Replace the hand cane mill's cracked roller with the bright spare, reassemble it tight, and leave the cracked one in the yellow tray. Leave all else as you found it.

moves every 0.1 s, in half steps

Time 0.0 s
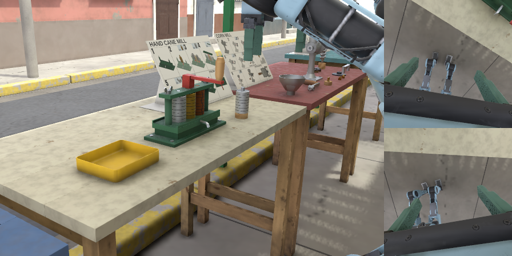C518 R591531565500600501532499595110e663481591 L542529494500600500532500595110e536488419

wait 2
R501500502
R500498506498500501500
R501498511497502503500
R502498515496502505500e517512505
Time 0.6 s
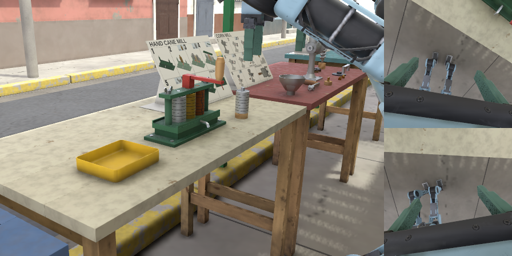C518 R591531566499600500533501595110e664482592 L542529494500600501532500595110e536488419

R503500520494500507500e520514504
R502500521494500507500e521522508
R503500524491500508500e522528511
R502500528491500510500e524532511
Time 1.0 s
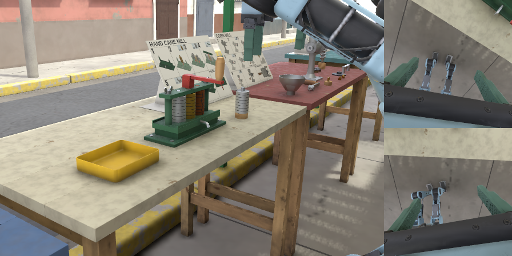C518 R592531571493600494532508594110e669487594 L542529494500600501532500595110e536488419

R502502528491500510500e523536513
R502506528489500509500e521542514
R500508529488498511500e521546514
R497512530488496513500e518550516
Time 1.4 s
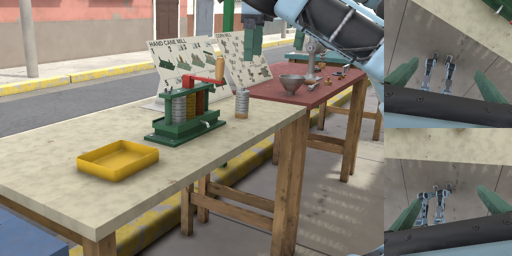C518 R592532576486598486531517593110e674497597 L542529494500600501532500595110e536488419

R496516528486494513500e511556518
R493518525486492513500e508556517
R488522521487488515500
R480524517487486515500e492564519
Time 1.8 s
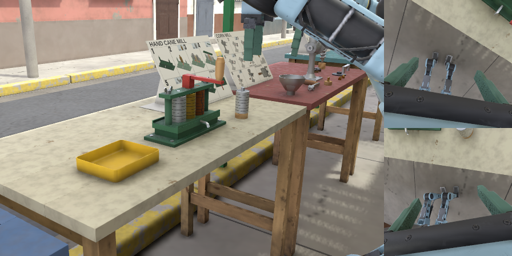C518 R590536583476593473522532592110e676510601 L542529494500600501532500595110e536488419

R476526512486484513500e484560518
R471528506488482513500e474558517
R465528500490478514500e465558519
R460528493492474512500e456556516
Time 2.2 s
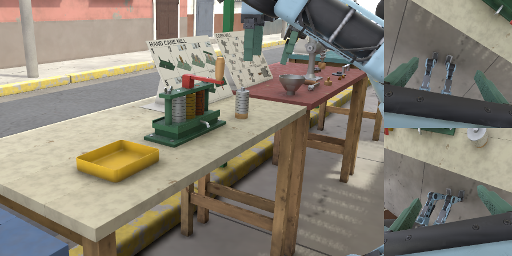C518 R585541584472588462507541591110e670523605 L542529494500600500532500595110e536488419

R454526487492472512500e448548514 Le500500500
R450524479494470513500e444540513
R446518472499468512500e436534511
R445518467501466511500e427522508
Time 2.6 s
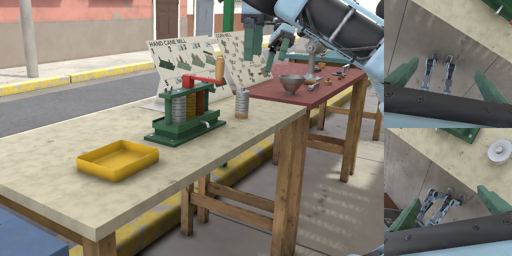C518 R573547580474583451479545587110e657532608 L542529494499600500532500595110e536488419

R444514465503464511500e430514505
R445510461505464510500e427502501
R445508459508464509500e423490498
R448502458512464508500e424484495
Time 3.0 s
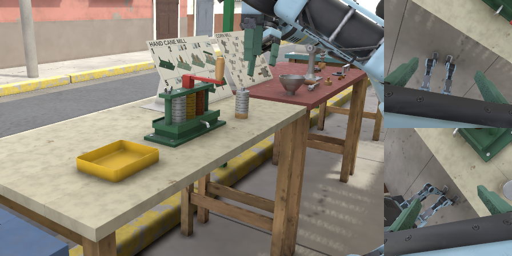C518 R561549571483584448452539578110e641533608 L542529494499600500532500595110e536488419

R452500459514466508500e426476491
R455498462517466507500e431470488
R458494465519466508500e434464485
R461490468519470506500e442458483
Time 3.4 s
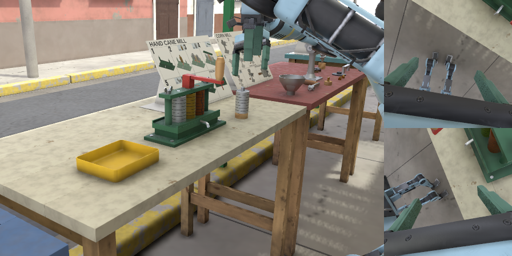C518 R550549563492589455430527567110e625527605 L542529494500600500532500595110e536488419

R466490473520472504500e447454480
R471490477522472504500e452452478 Le498498499
R473488484522476504500e462452479
R476488489522478502500e467454478
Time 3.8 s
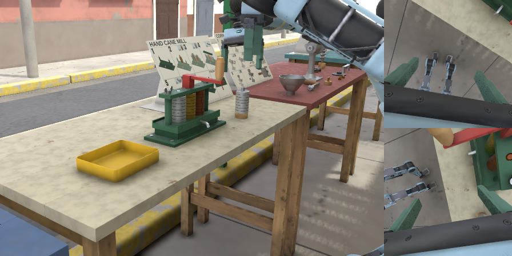C518 R544546558497595469417515554110e614516600 L542529494500600500532500595110e536488419

R479486494522480502500e468448474
R482486499522484502500e474454476
R485484502520486502500e481458478
R488484505518488501500e485458479
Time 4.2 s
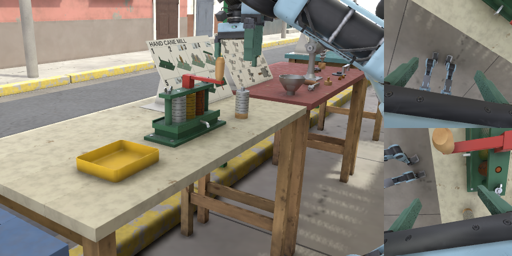C518 R539543557499599485410506544110e609506595 L542529494499600500532500595110e536488419

R490486505516490501500e489468482
R492486506515492500500e489470482
R494488507513494500500e494474486
R494490505510496501500e495480488
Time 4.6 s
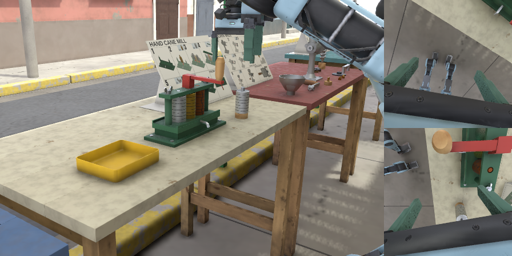C518 R538540559500600497408501539110e607499591 L542529494500600500532500595110e536488419

R496494505506496500500e496488493
R497496503
R499498502502500501500
R500500500
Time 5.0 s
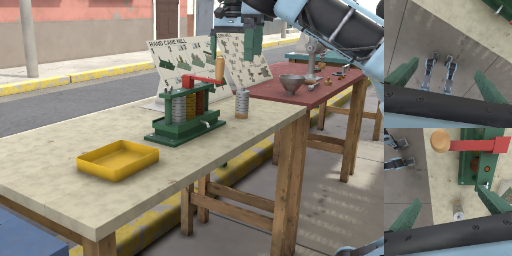C518 R537539559500600500407500537110e606498590 L542529494500600500532500595110e536488419

hold
hold
hold
B505498495
B517493484
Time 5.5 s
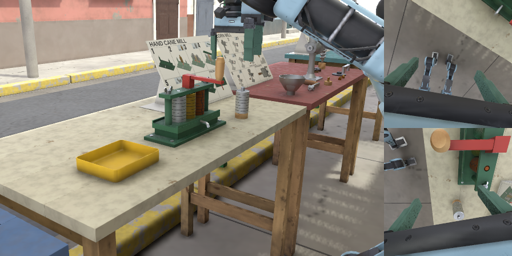C518 R537539560500600500407500538110e606498591 L542528495499600501533500595110e535488420

B531486471
B543481460
B549478454
B549478453
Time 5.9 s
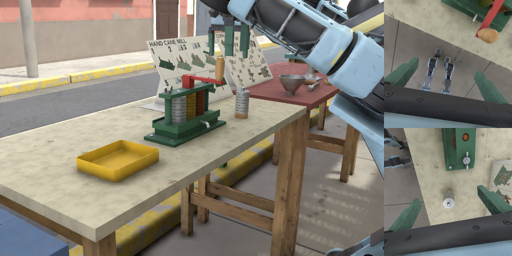C518 R535539585500600500412500548110e608498607 L533529520500600501543500590110e518488445

B544480458
B534484467
B521490479
hold
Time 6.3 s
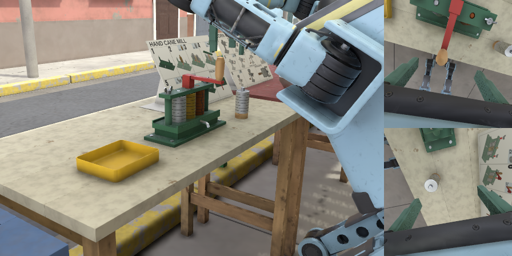C518 R536540609500600500418500557110e611498622 L527529544500600500552500585110e505488471

hold
hold
hold
hold
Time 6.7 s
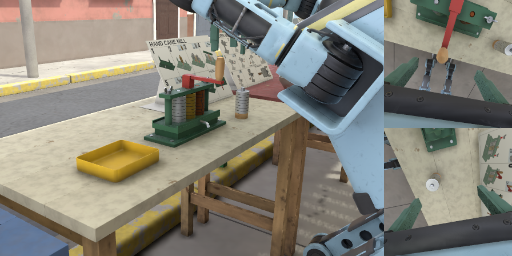C518 R537539607500600500418500557110e611498622 L528528542500600501552500585110e505488470

hold
hold
hold
hold
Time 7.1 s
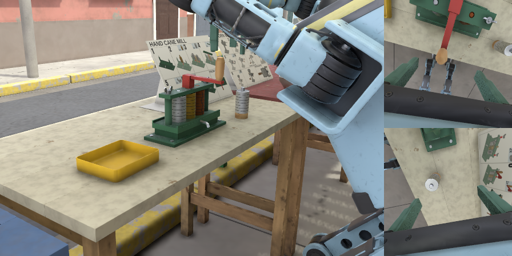C518 R537539607500600500418500557110e611498622 L528529543500600501552500585110e505488470

L485500510500500500460
L465500519500502500460
L446504528500504500460
L431510536500504500471
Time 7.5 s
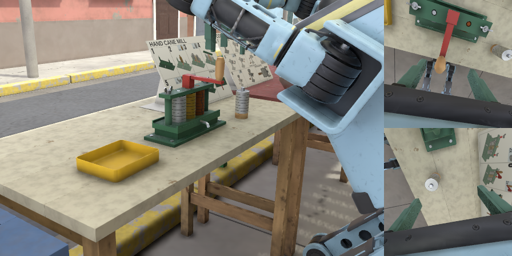C518 R537539607500600500418500557110e611498622 L521529547500600501553500585074e504490473

L433532537
L440556533500504500500
L448566527500504500500e491536516
L458564523e494532515
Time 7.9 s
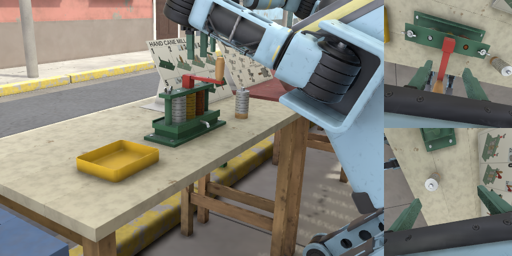C518 R537539607500600500418500557110e611498622 L507539554500600500556500583060e503497478

L468550518500502500500e497524512
L478532510e497518510
L490514505
hold
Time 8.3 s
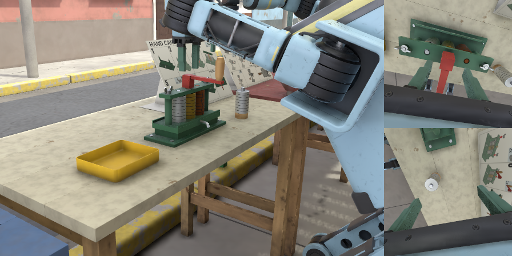C518 R537539607500600500418500557110e611498622 L502547556501600500557500582060e502502480

hold
hold
L501518498501502502500
L499536498
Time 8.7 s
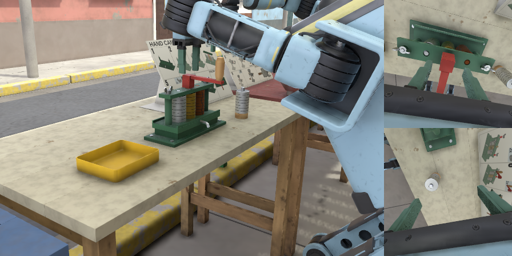C518 R537539607500600500418500557110e611498622 L502550556499600500557500582060e502502479

L497542497
L498540499
L500538500
L500530500
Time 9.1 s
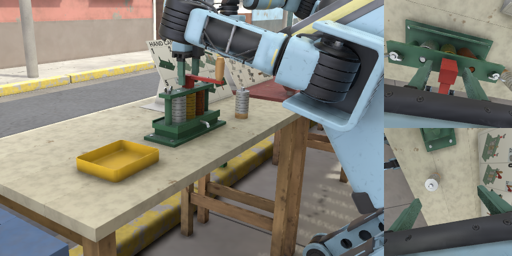C518 R537539607500600500418500557110e611498622 L502558556499600500557500582060e500507479

L500518500
hold
hold
L500500500500500500460
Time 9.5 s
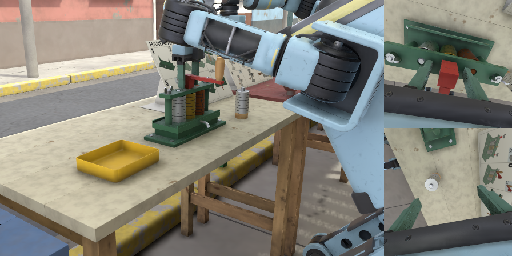C518 R537539607500600500418500557110e611498622 L502560556499600500557500582060e500508479

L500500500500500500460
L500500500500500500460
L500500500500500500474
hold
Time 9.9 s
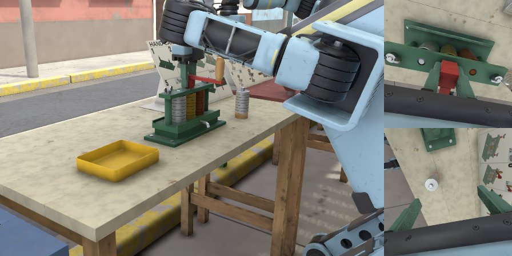C518 R537539607500600500418500557110e611498622 L502560556499600500557500582028e500508479

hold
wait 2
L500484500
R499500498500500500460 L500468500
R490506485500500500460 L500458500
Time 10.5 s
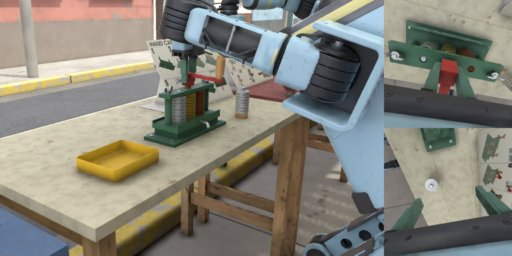C518 R537539607500600500418500557096e611498622 L502555556499600500557500582028e500506479

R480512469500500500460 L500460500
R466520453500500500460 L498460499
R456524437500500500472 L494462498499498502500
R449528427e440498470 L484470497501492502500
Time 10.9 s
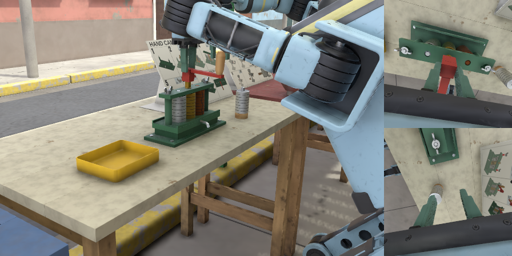C518 R529544595500600500418500557046e603498619 L502547556499600500556500583027e502502479

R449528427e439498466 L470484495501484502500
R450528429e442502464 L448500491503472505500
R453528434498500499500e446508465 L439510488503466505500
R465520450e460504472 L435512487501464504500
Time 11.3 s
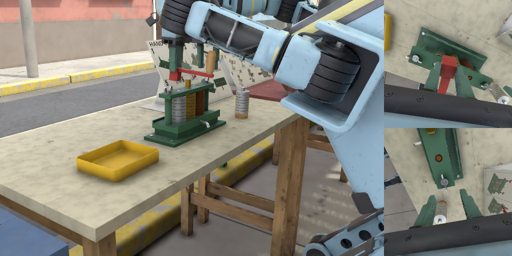C518 R518550580501600500418501557046e590499611 L490547554495600502537500593027e501502477

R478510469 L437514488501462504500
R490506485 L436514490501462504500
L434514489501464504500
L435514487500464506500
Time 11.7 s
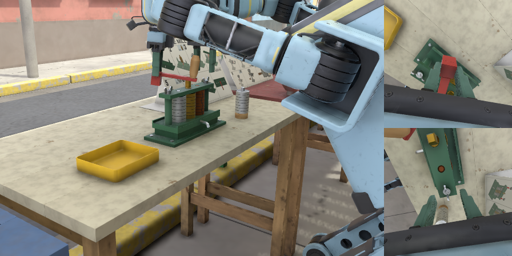C518 R516551577500600500418500557046e586499608 L475551551491600500509501600027e500504477

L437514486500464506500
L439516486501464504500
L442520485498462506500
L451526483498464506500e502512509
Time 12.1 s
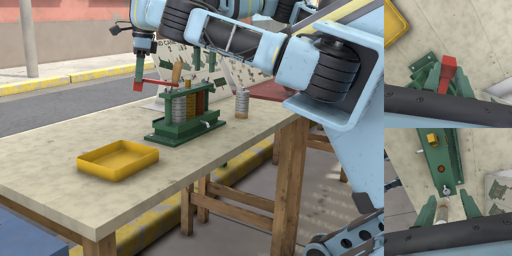C518 R516551577500600500418500557046e586499608 L462555547487599497480501598027e500507479

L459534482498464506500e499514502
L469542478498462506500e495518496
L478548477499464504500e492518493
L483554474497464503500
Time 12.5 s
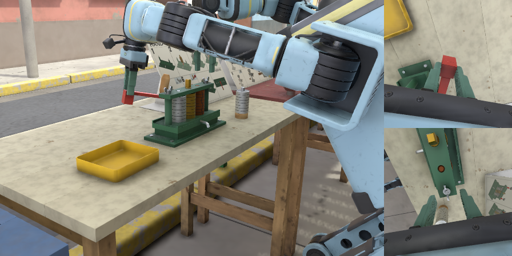C518 R516551577500600500418500557046e586499608 L456565542485599492453501588027e499511478

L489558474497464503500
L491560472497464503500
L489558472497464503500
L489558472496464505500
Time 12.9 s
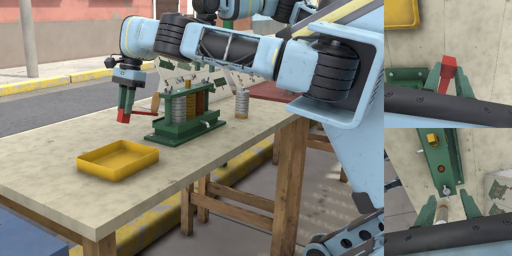C518 R516551577500600500418500557046e586499608 L453579536485598484430501572027e497517477

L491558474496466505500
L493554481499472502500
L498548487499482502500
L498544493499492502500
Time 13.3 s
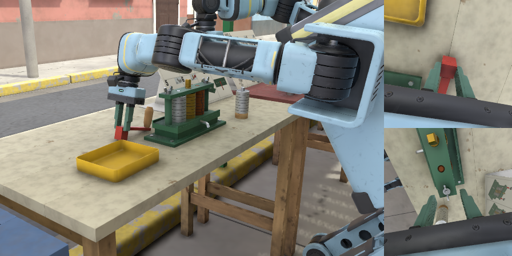C518 R516551577500600500418500557046e586499608 L452589532486597481419500558027e496523477

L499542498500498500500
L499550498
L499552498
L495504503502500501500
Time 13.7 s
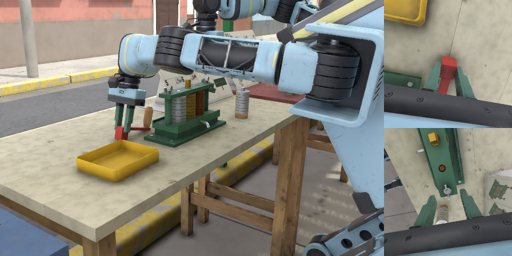C518 R517551577500600500418500557046e586499608 L452590532486597480418499557027e496524477

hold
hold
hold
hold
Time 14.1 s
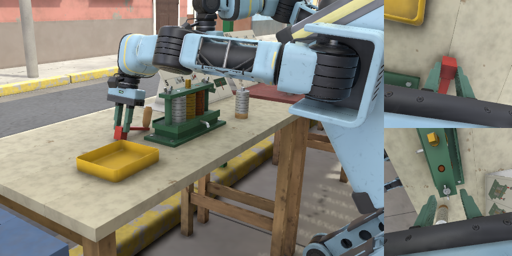C518 R516551577500600500418500557046e586499608 L451590533485597481418499557027e496524477

L498506499500502500523
hold
L500506500
hold
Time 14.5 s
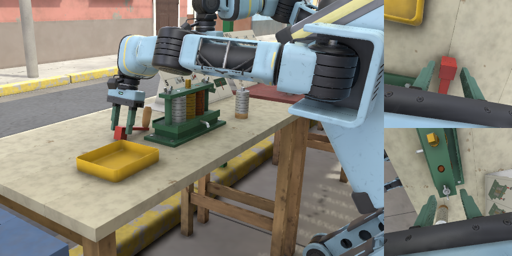C518 R516551577500600500418500557046e586499608 L451591533485597481418499557050e496524477

hold
hold
hold
L500478500
L500454500501500498496
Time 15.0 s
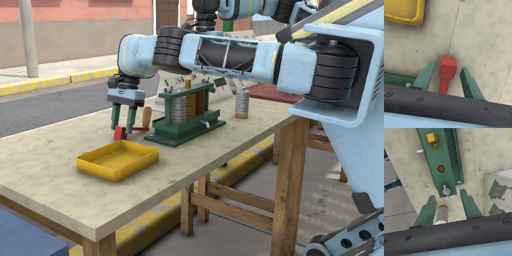C518 R516551577500600500418500557046e586499608 L451589533485597481418499557050e496523477

L504434501
L508422500
L522410502506500495500
L537406502510500493500
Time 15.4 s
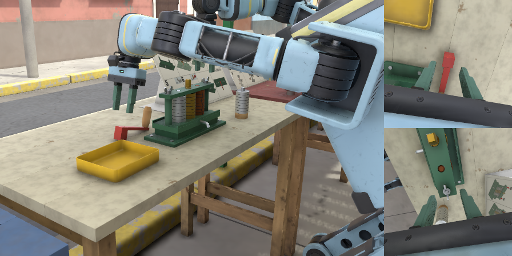C518 R516551577500600500418500557046e586499608 L454572533487598483418499557046e496514474

L541406502510500493500
L547410503511500491500
L562430503511500491500
L578454504511500491500
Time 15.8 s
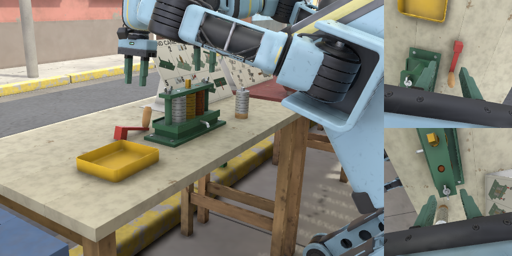C518 R516551577500600500418500557046e586499608 L465553534493599492418499557046e496504466

L591480504511500491500e497476462
L593498502511500491500
L574504503508500494500
L549504502504498495500
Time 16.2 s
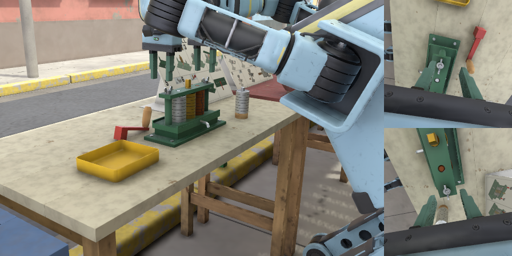C518 R516551577500600500418500557046e586499608 L484551535498600500418498558046e495501459

L525504501
L508502502501500498500
hold
L500502500
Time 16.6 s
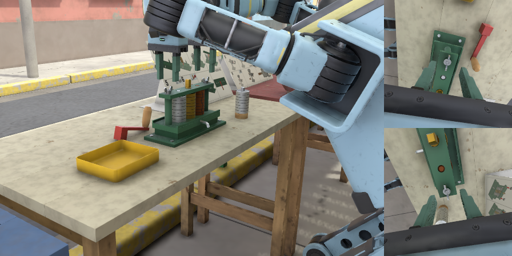C518 R516551577500600500418500557046e586499608 L487551535499600500418499557046e495501458

R500502500 L500504500
R502512499502500501500 L500514500
R506524500 L500526500501500498500
R506530500 L500532500
